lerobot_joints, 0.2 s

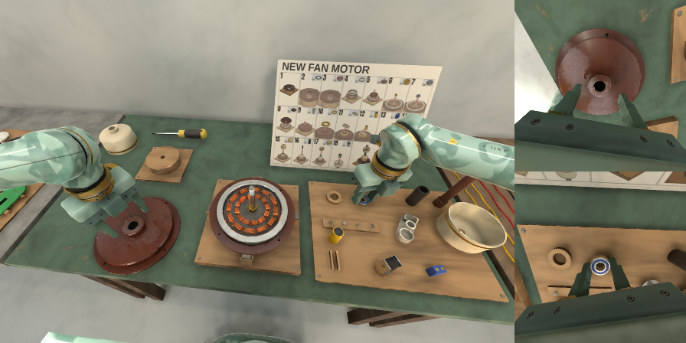R joints 84 48 -90 101 -132 97 10, 491 -244 25, 1 0 -100, 26 -97 0, 34. L joints 74 77 -79 132 108 -100 -35, 356 323 60, 0 -1 -100, 86 -50 0, 66. Torso joints 290. Base. Head 6 50. Camera 162 7 496, 64 6 -77, 10 -100 0
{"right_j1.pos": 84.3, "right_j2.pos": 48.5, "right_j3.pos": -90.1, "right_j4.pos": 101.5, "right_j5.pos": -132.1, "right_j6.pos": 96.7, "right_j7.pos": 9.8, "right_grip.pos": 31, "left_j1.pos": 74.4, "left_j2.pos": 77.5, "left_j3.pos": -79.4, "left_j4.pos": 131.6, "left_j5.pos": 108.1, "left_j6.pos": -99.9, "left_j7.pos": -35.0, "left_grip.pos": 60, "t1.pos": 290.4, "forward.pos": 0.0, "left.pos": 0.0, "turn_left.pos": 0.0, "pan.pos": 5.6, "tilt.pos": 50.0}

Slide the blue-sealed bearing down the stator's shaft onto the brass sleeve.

{"right_j1.pos": 88.9, "right_j2.pos": 47.1, "right_j3.pos": -89.3, "right_j4.pos": 105.8, "right_j5.pos": -131.3, "right_j6.pos": 102.7, "right_j7.pos": 12.1, "right_grip.pos": 22, "left_j1.pos": 74.3, "left_j2.pos": 77.4, "left_j3.pos": -79.4, "left_j4.pos": 131.5, "left_j5.pos": 108.1, "left_j6.pos": -99.9, "left_j7.pos": -35.1, "left_grip.pos": 60, "t1.pos": 290.6, "forward.pos": 0.2, "left.pos": 0.1, "turn_left.pos": 0.0, "pan.pos": 5.7, "tilt.pos": 50.1}
